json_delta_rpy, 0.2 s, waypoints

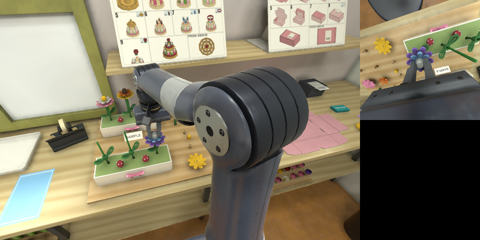R 466 117 188, 2 2 -100, -3 100 2, 21. Base. Head -14 41. Camera 22 133 634, 73 -18 -66, -24 -97 0

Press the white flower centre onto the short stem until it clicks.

{"arm": {"position": {"x": 1.7, "y": -0.7, "z": -1.4}, "rotation": {"roll": 0.7, "pitch": 1.1, "yaw": 2.7}, "grip": 0.00}, "base": {"forward": -0.1, "left": 0.2, "turn_left": 0.0}}
